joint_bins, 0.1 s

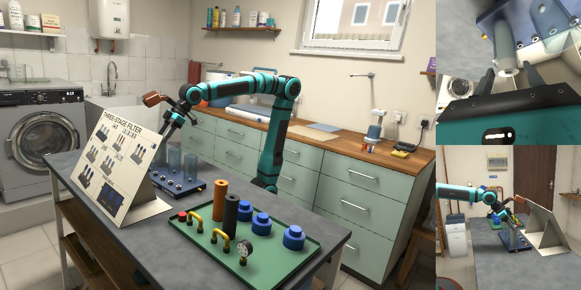R joints -24 -11 109 0 47 0, 615 248 1016, 52 24 -82, -41 91 0, 62. Base. Camera 528 1410 1378, -13 -94 -31, -99 11 7

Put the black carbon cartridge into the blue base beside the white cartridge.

126 126 127 127 130 129 143 128 128 128
